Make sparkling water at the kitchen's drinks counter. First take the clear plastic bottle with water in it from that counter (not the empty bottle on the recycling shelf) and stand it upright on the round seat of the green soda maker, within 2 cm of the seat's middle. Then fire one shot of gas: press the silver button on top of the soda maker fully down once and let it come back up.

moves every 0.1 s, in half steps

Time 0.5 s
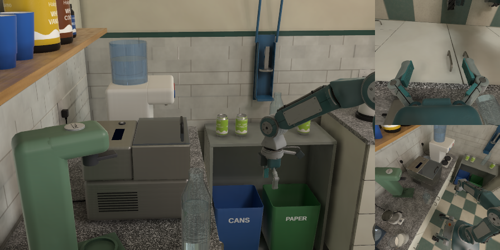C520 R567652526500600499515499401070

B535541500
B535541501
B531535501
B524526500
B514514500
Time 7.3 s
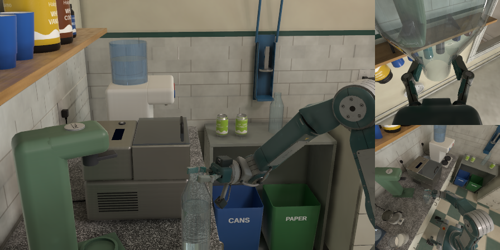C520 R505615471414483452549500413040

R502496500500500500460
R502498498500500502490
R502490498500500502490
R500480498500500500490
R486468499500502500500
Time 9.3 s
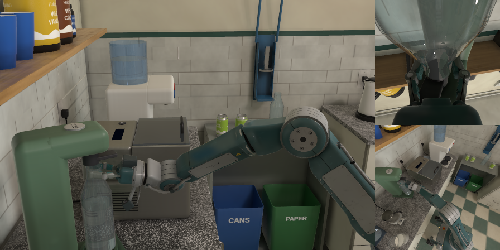C520 R440608466403483483517500401039

R486492495500502500500
hold
hold
hold
hold
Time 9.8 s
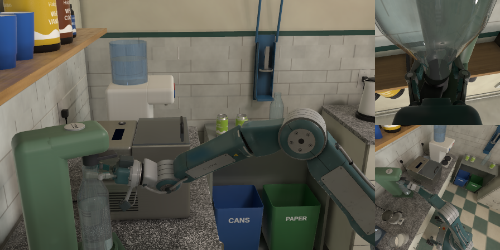C520 R438608465403483484516500401039

hold
hold
R506496502
R508498502
R508502502
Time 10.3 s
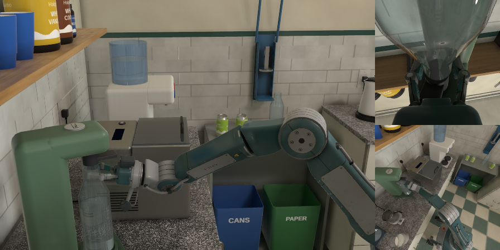C520 R439609466403483484516500401039

R504504500
R502504500
R502504498
R502504498
R502506498
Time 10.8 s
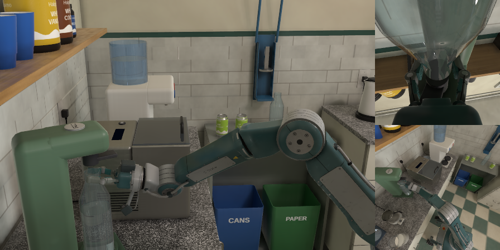C520 R439611466403483484516500401039

R502504500
R504504500
R502494498
R502494498
hold
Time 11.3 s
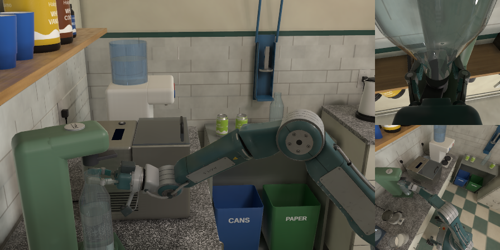C520 R439612466403483484516500401039

hold
hold
hold
R502496500500500500531
hold
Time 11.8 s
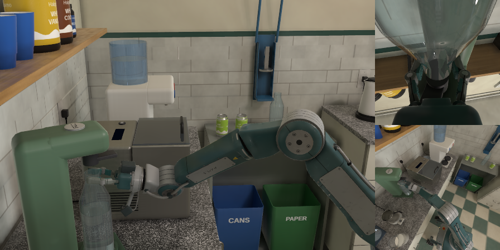C520 R439612466403482484516500401043

hold
hold
hold
hold
R508498500
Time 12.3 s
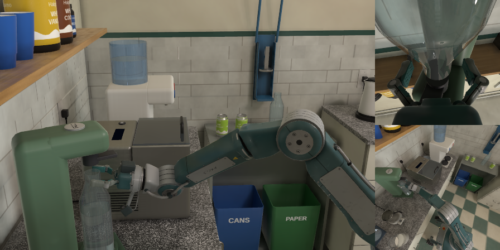C520 R439612466403483484516500401070

R518498501
R534498504
R557496509500500498500
R575488512502498494500
R585478512502496490500
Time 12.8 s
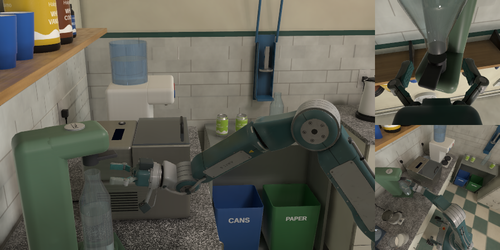C520 R453611468402486483517500401070

R585464512503494486500
R575442510505490480500
R554420507505490476500
R530406503505490476500
R510400500507490478500
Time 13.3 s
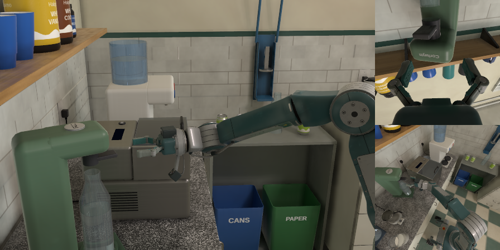C520 R467593470403505475525500403070

R498398498507490478500
R488400497507490478500
R474408493507490478500
R457426490507490478500
R439448487507490478500
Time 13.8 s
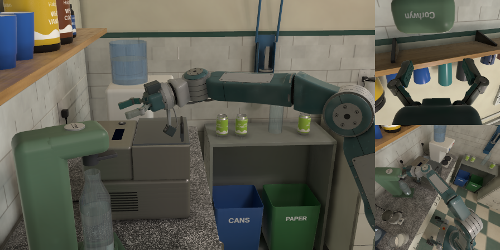C520 R459569468409526467534500406070

R429472485507492480500
R427492486505494484500
R431502487505494488500
R441506489504494490500
R451506490504496494500
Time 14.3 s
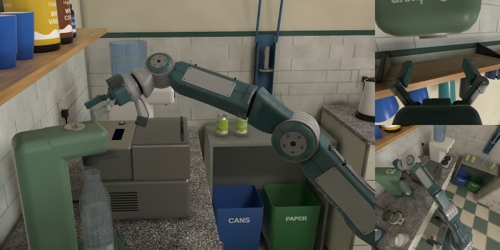C520 R440570465416541463540500408070

R468500494502498496500
R482500495
R496500496
hold
hold
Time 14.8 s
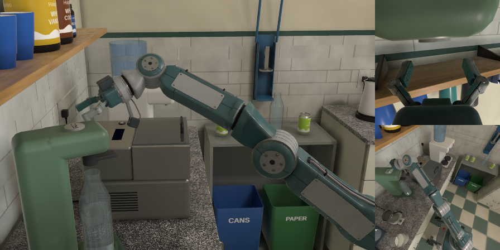C520 R436570464417542463541499409070

hold
R504496500500500500460
R504500498500500500460
R504504498500500502460
R504504498500500502460
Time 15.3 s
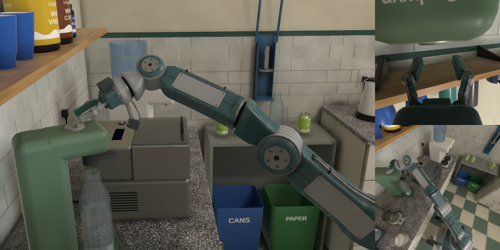C520 R436571464417542463541500409036

R504504500500502500460
R502506500500500500473
R504506498
R502510500500500500500
R504506500
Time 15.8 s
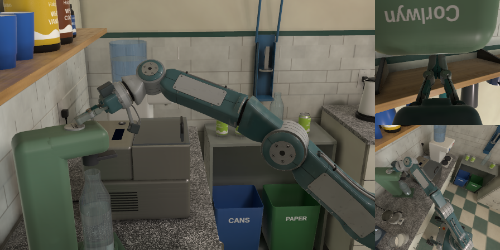C520 R436574464417542463541499409000

R504508500
R504508498
R502510498
R502510498
R502496500500500500500
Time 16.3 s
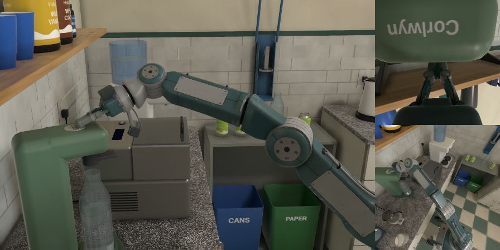C520 R437576464416541463540500408000

hold
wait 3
R502498498
hold
R502494498500500498500
R502486498
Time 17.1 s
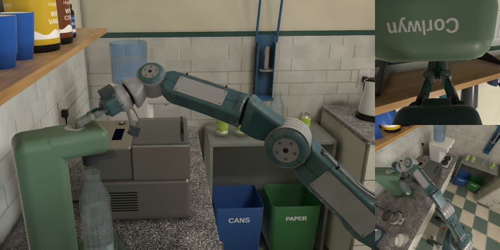C520 R437576464417541463540500409000

R502476500
R502468500
R504474500
R504486498
hold
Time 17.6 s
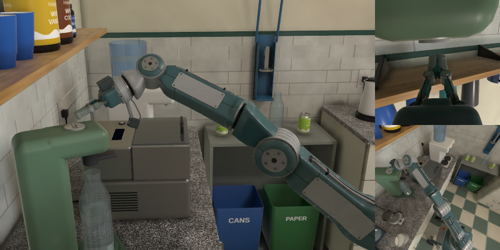C520 R436570464417542463540499409000

hold
hold
hold
R512490503500500500540
R524482509500500500540
R547468520500500502540
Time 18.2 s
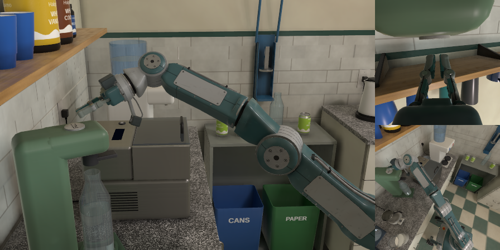C520 R438569465417542463540499409014

R565462527500500500540
R582460532500500500538
R584468534
R578474532
R561482525
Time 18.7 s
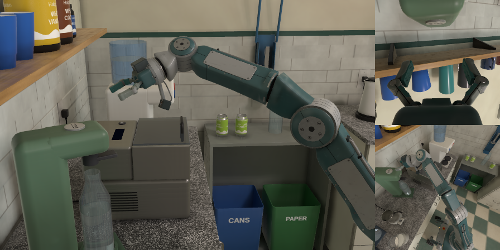C520 R456561472417541463540499409070

R541488516
R526490509
R514494503
hold
hold
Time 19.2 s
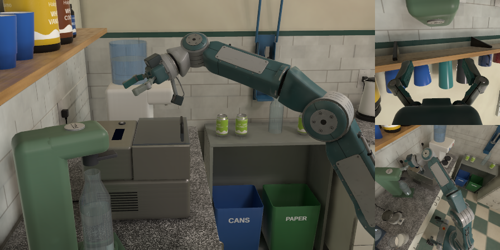C520 R464559476417542463541499409070

R502496500
hold
hold
hold
hold
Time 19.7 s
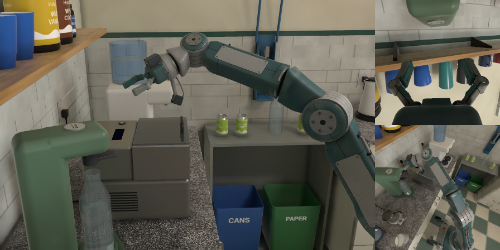C520 R464559476417542463541499409070

hold
hold
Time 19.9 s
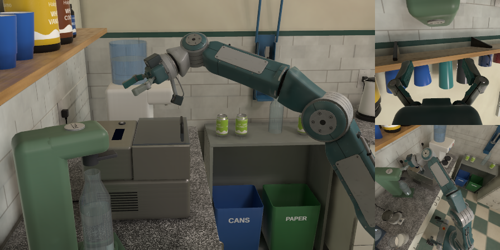C520 R464559476417542463541499409070

hold
hold
hold
hold
hold
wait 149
done
